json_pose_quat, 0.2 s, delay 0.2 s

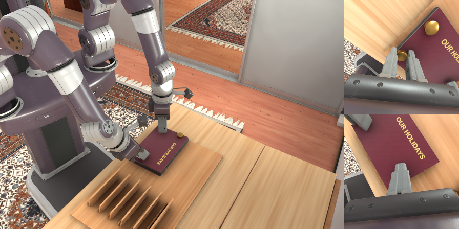R 437 56 48, 9 56 -83, 99 -16 0, 0. L 385 195 43, 0 0 -100, 69 -72 0, 22. Base. Camera 922 -335 741, -52 56 -65, 73 69 1
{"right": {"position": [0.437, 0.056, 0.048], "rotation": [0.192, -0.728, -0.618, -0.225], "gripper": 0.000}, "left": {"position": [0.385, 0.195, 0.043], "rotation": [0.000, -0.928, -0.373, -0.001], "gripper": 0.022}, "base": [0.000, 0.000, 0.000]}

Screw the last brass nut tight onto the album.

{"right": {"position": [0.437, 0.057, 0.045], "rotation": [0.192, -0.729, -0.618, -0.224]}, "left": {"position": [0.383, 0.195, 0.043], "rotation": [0.000, -0.994, -0.113, 0.007], "gripper": 0.000}}
